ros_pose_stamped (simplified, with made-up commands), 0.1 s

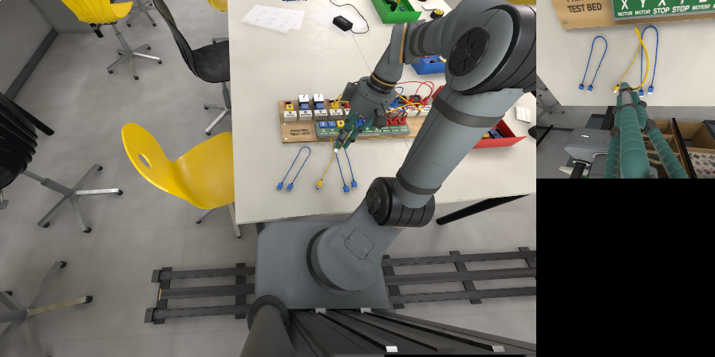R 417 -70 141, -15 19 -97, 65 -72 -24, 18. Base. Head 0 63. Camera 3 169 700, 45 0 -89, 0 -100 0
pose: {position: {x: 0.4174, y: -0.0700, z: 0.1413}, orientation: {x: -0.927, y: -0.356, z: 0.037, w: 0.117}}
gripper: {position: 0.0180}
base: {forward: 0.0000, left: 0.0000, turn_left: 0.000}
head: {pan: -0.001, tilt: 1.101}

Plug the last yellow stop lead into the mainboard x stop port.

pose: {position: {x: 0.4435, y: -0.0832, z: 0.1434}, orientation: {x: -0.951, y: -0.305, z: 0.009, w: 0.059}}
gripper: {position: 0.0000}
